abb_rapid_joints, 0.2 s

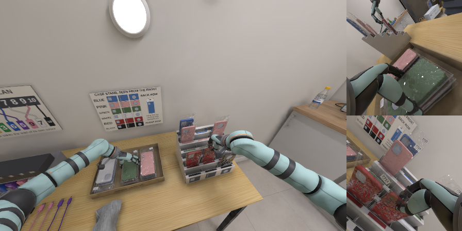R joints 45 49 -43 111 60 -78 66, 517 -141 201, 11 8 -99, 94 31 13, 6, tips 13 29 105, 21 47 106, 5 48 105. L joints 29 54 -35 78 116 -69 -47, 468 307 51, 0 -3 -100, -35 94 -3, 81, tips 13 10 103, 18 -89 104, 3 -89 105. Torso joints 327. Base. Head 6 32. Camera 108 11 675, 82 9 -57, 11 -99 0
T_ROB_R: MoveAbsJ [45.2,49.0,-43.0,110.8,60.4,-77.9,65.7], vmax, fine, tool0;
T_ROB_R: g_MoveTo 6.2;
T_ROB_R: Set_thumb [12.6,28.7,105.1];
T_ROB_R: Set_index [21.0,46.8,105.9];
T_ROB_R: Set_middle [4.9,48.1,105.1];
T_ROB_L: MoveAbsJ [29.1,54.4,-34.7,77.6,115.9,-69.3,-46.9], vmax, fine, tool0;
T_ROB_L: g_MoveTo 80.6;
T_ROB_L: Set_thumb [12.6,10.4,103.3];
T_ROB_L: Set_index [18.0,-89.1,104.2];
T_ROB_L: Set_middle [2.9,-89.2,105.1];
Set_torso [327.3];
Set_base [0.0,0.0,0.0];
Set_head [6.1,31.9];

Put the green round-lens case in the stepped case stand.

T_ROB_R: MoveAbsJ [44.5,48.4,-43.4,110.6,59.0,-77.3,65.6], vmax, fine, tool0;
T_ROB_R: g_MoveTo 0.0;
T_ROB_R: Set_thumb [15.4,44.6,99.1];
T_ROB_R: Set_index [18.3,37.0,102.0];
T_ROB_R: Set_middle [4.5,43.1,102.3];
T_ROB_L: Set_thumb [12.7,10.4,103.4];
T_ROB_L: Set_index [17.9,-89.3,104.2];
T_ROB_L: Set_middle [3.0,-89.3,105.1];
Set_head [6.1,32.1];
